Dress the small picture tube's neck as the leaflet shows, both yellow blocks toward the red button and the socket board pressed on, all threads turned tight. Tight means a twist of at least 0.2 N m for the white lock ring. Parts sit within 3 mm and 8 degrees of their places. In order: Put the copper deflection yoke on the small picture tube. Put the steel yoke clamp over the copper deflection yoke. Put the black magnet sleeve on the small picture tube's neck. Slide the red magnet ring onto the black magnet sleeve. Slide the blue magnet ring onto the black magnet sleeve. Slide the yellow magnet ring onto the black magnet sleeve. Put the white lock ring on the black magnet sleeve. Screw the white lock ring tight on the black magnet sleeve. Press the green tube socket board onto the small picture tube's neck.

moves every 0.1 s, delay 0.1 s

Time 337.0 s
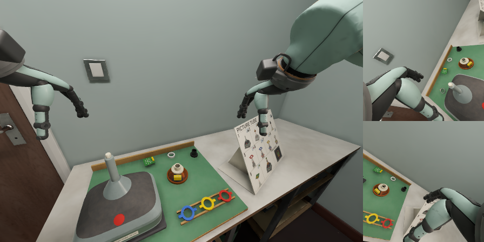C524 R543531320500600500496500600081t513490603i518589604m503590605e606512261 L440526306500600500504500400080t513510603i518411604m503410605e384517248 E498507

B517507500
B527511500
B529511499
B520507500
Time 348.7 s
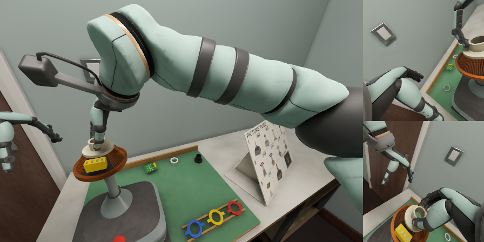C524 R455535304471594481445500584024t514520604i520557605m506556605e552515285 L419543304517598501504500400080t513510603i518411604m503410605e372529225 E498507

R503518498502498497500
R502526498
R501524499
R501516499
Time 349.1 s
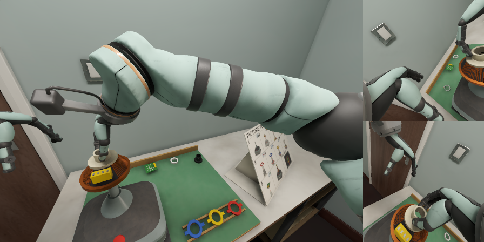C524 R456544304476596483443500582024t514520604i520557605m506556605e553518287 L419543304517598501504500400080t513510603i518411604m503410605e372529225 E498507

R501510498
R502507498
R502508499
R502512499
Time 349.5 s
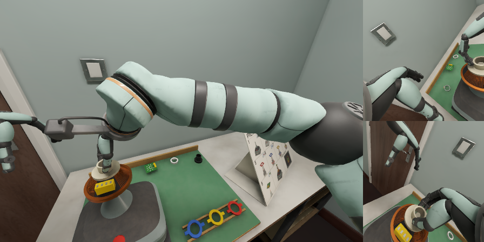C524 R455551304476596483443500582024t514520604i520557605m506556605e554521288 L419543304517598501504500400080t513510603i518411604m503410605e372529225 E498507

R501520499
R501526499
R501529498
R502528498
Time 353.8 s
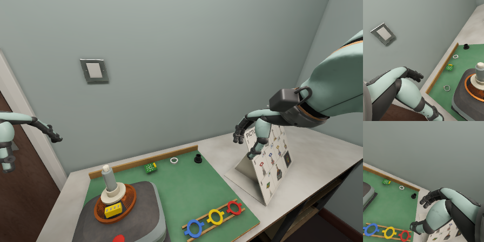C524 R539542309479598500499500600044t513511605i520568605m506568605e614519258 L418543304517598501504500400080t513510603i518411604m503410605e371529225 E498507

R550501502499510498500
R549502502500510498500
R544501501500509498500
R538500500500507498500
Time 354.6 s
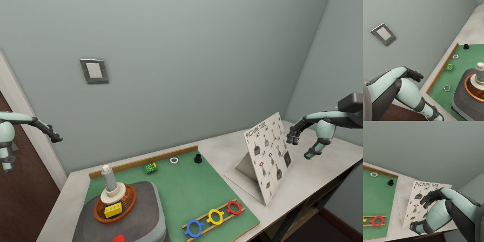C524 R573543311483598504522500598044t513511605i520568605m506568605e626527238 L418543305517599501504500400080t513510603i518411604m503410605e371529225 E498507

hold
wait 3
R499498499
hold
hold
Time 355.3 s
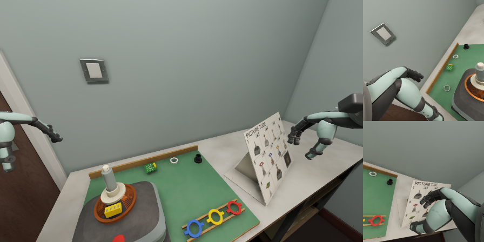C524 R573543311484599504522500598044t513511605i520568605m506568605e626527238 L418543305517599501504500400080t513510603i518411604m503410605e371529225 E498507

hold
L500498499
L500497501501498498500
L500495505504496496500
L500492510507494493500
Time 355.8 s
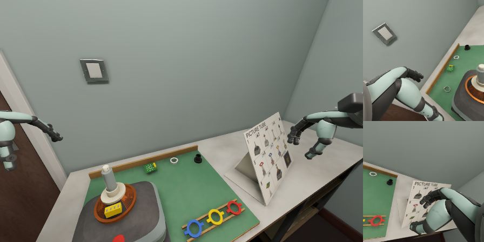C524 R573543311484599504522500598044t513511605i520568605m506568605e626527238 L418543305519598502506501400080t513510603i518411604m503410605e371529225 E498507

L501489514509491490500
L500486517512489487500
L499481520515489485500
L497475522518490482500
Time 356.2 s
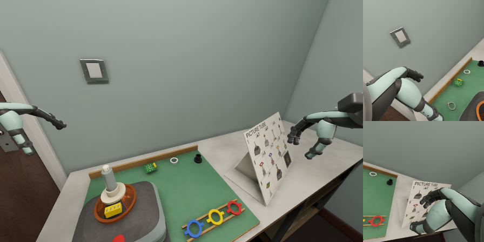C524 R573543311484599504522500598044t513511605i520568605m506568605e626527238 L419538313534592521521514403080t513510603i518411604m503410605e371529224 E498507

L496470523521490481500
L495463523524492482500
L496458522528496485500
L498455518531500488500
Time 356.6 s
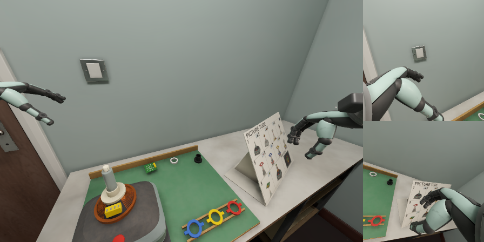C524 R573543311484599504522500598044t513511605i520568605m506568605e626527238 L417523325551567553540536416080t513510603i518411604m503410605e370530222 E498507

L503454510531506491500
L510458501530512495500
L517466492527517498500
L524476483523522502500
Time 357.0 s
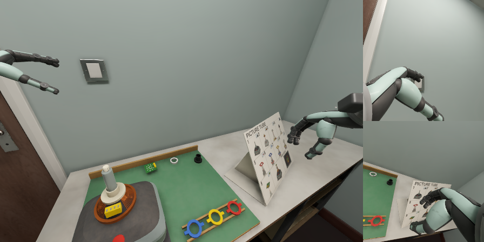C524 R573543311484599504522500598044t513511605i520568605m506568605e626527238 L421503329565533568536566434080t513510603i518411604m503410605e370530222 E498507

L528486478519525508500
L530496475515526515500
L530507475510525521500
L526519476505523524500
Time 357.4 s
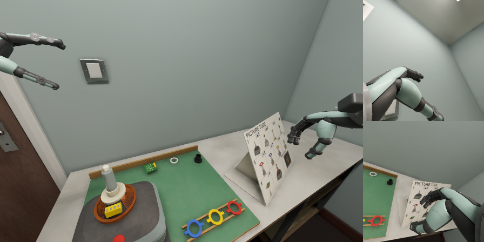C524 R573543311484599504522500598044t513511605i520568605m506568605e626527238 L434499319583530548501584447080t513510603i518411604m503410605e370531223 E498507

L519529479500520526500e503497509
L511536482495517528500e503495508
L502540485491513529500
L493541489489508529500
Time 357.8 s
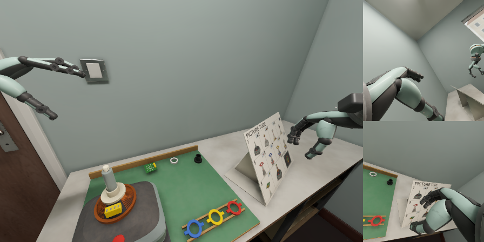C524 R573543311484599504522500598044t513511605i520568605m506568605e626527238 L440515310574563524454574451080t513510603i518411604m503410605e371530226 E498507

L485538492487504528500
L480535494486500526500
L478530495486497524500
L477524496487495521500
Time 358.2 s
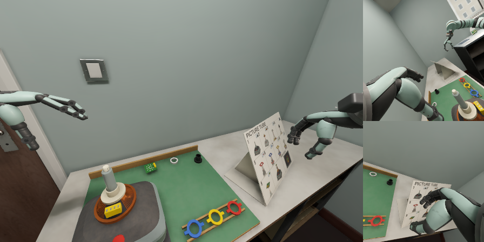C524 R573543311484599504522500598044t513511605i520568605m506568605e626527238 L432533307544590505429538441080t513510603i518411604m503410605e372529228 E498507

L477519497489493518500
L480514497490493516500e503494504
L483510498492494513500
L487506498495495509500
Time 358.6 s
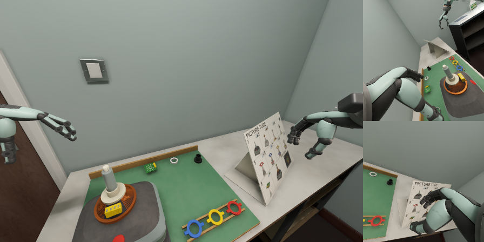C524 R573543311484599504522500598044t513511605i520568605m506568605e626527238 L422542305520598492429509430080t513510603i518411604m503410605e372528229 E498507

L491503498497496506500
L496500498498498503500
L499499499
L500499499500500501500
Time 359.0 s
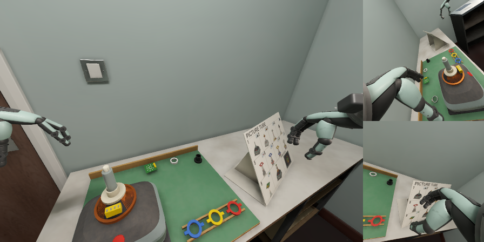C524 R573543311484599504522500598044t513511605i520568605m506568605e626527238 L418544305513598488432500427080t513510603i518411604m503410605e373527230 E498507

hold
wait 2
Li499500500m500511500
Li497500500m500533492
Li496500500m501548473
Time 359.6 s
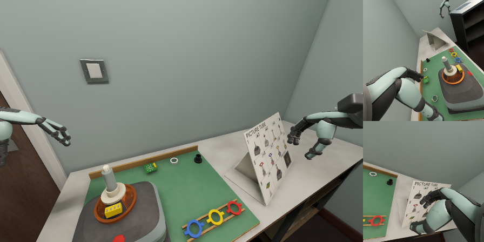C524 R573543311484599504522500598044t513511605i520568605m506568605e626527238 L418544305513598488432500427080t513510603i518411604m503412605e373527230 E498507

Li496500500m502541461
Lm502522465
hold
hold
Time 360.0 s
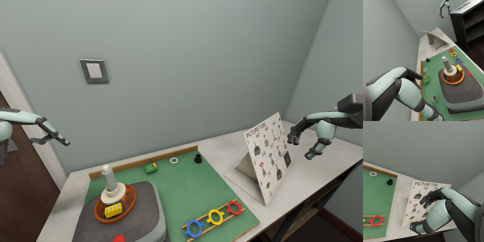C524 R573543311484599504522500598044t513511605i520568605m506568605e626527238 L418544305513598488432500427061t513510603i513412604m505462570e373527230 E498507

hold
L502507504499499499500t500496501i500505501
L503518510498497497500t500490501i500510501m500500499
R500499499 L505529517497496496500t500489501i500512501
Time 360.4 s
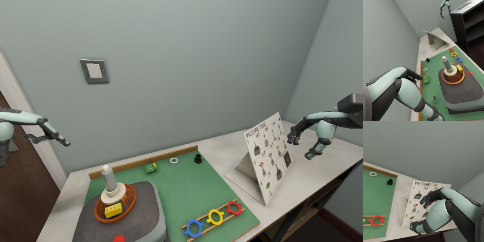C524 R573543311484599504522500598044t513511605i520568605m506568605e626527238 L419545306513598487433500426059t513510603i513413605m505463563e373527231 E498507

L507538521496495495500t500487500i500509499
L508543524496494494500t500494500i500502499
L508544525496494494500t500487500i500510500m500500499
L508544525496494494500t500497500i500502500m500501500
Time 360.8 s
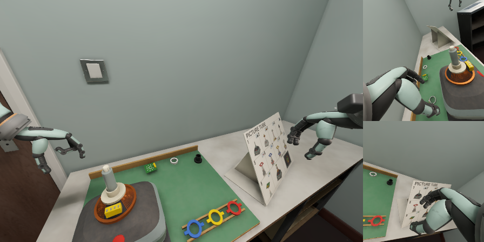C524 R573543311484599504522500598044t513511605i520568605m506568605e626527238 L422561315522596483438500421039t513496604i513426605m505463562e373529236 E498507

L508545525497494494500t500488500i500512500m500500499e508509527
L508545525497494494500t500501500i500498500m500500501
L507544525497494494500t500502500
L507545524497494494500
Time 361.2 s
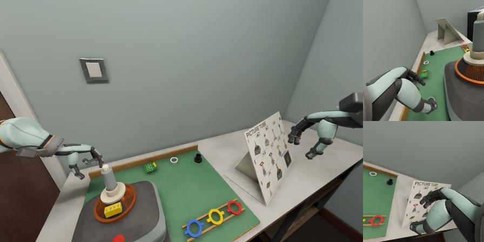C524 R573543311484599504522500598044t513511605i520568605m506568605e626527238 L425581326532592478445500417027t513488605i513434606m505463562e376533247 E498507

L507544523497494494500
L506539518498495495500
L504534512499496496500
L502524505
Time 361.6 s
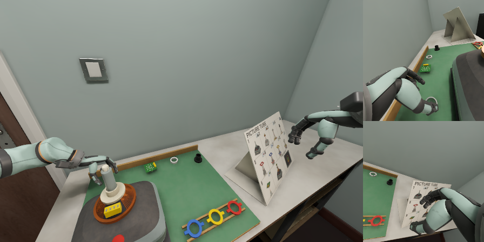C524 R573543311484599504522500598044t513511605i520568605m506568605e626527238 L429601336542588476452500412034t513492605i513429606m505463563e380543258 E498507

L501515501500499499500
L500507499
hold
hold
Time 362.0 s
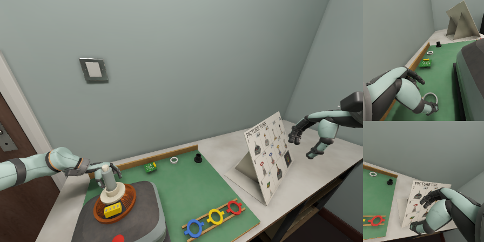C524 R573543310484599504522500598044t513511605i520568605m506568605e626527238 L429609338545586477454500411034t513492605i513429606m505463563e381548261 E498507

hold
hold
hold
L499498499
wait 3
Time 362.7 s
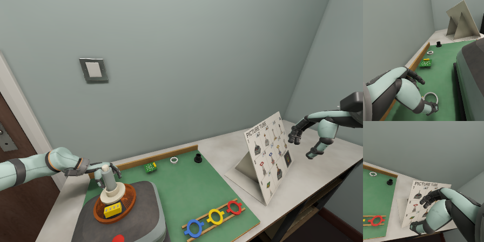C524 R573543311484599504522500598044t513511605i520568605m506568605e626527238 L429609338545586477454500411034t513492605i513429606m505463563e381548260 E498507

L501505498
L501511498500500501500t500497500i500502500
L501514499t500495500i500504500
L501514499
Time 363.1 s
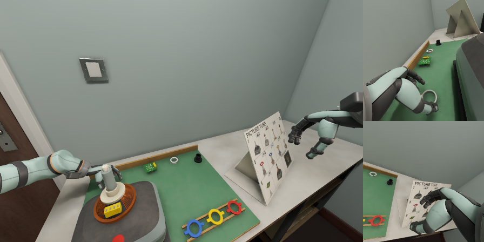C524 R573543311484599504522500598044t513511605i520568605m506568605e626527238 L429613338544587477454500411032t513491605i513429606m505463563e381549261 E498507

L500511499t500496500i500504500
L500507499t500496500i500505500
L500503499i500505500
Lt500496500i500505500
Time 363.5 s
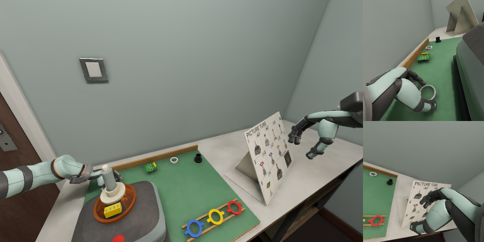C524 R573543311484599504522500598044t513511605i520568605m506568605e626527238 L429618338544587477454500411025t513486605i513435606m505463563e382552262 E498507

Lt500496500i500506500
Lt500498499i500504499
Lt500493498i500508498m500500498
Lt500487497i501513497m500500497
Lt501485497
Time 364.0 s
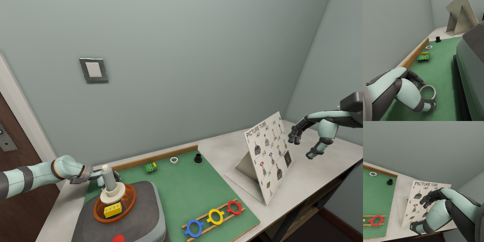C524 R573543311484599504522500598044t513511605i520568605m506568605e626527238 L429618338544587477454500411022t513485604i513438605m505463562e382552262 E498507

Li502513498m500500497
Li502513497m500500497
hold
L500496499i501514497m500500497
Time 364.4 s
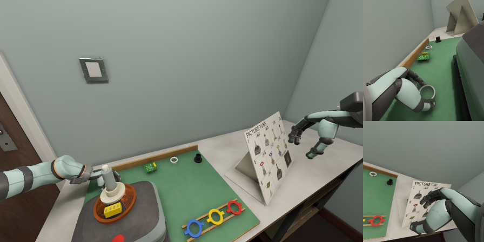C524 R573543311484599504522500598044t513511605i520568605m506568605e626527238 L429618338544587477454500411021t513484604i513439605m505463558e382552262 E498507

L500488499
L501479498500501500500
L501471498500508500500t501486498m500500498
L501466499500514500500
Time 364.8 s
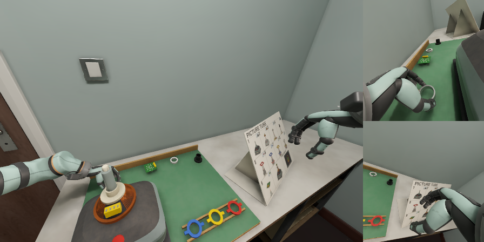C524 R573543310484599504522500598044t513511605i520568605m506568605e626527238 L429612337543587476452500413021t513484604i513439605m505463556e381550261 E498507

L502463499501517500500
L504462497501519500500m500499498
L505462496500519500500
L505462495500519500500
